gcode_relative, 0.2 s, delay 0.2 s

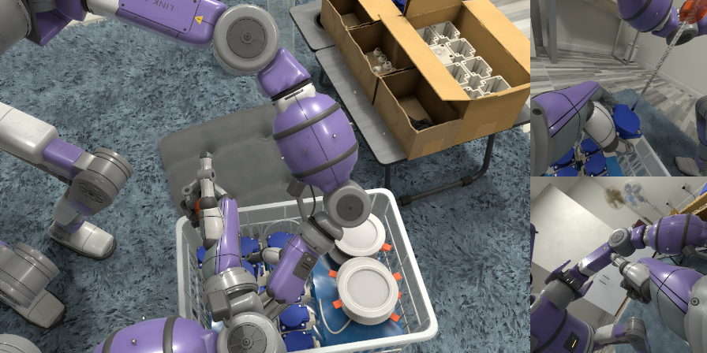R 461 17 637, -100 7 2, 7 100 0, 0, tips 65 96 80, 23 53 78, 5 47 73, -12 47 73. L 540 36 389, -73 -28 -62, -37 93 0, 64, tips 15 -5 125, 21 -80 125, 4 -88 126, -13 -83 122. Camera 751 -225 1166, -29 50 -82, 89 44 -4

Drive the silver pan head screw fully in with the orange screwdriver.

T1 G91 G1 X-0.4 Y2.9 Z-0.4 A0.1 B-0.2 C-2.5 S0.0
T2 G91 G1 X-1.2 Y0.9 Z0.1 A-0.2 B0.3 C3.0 S48.7
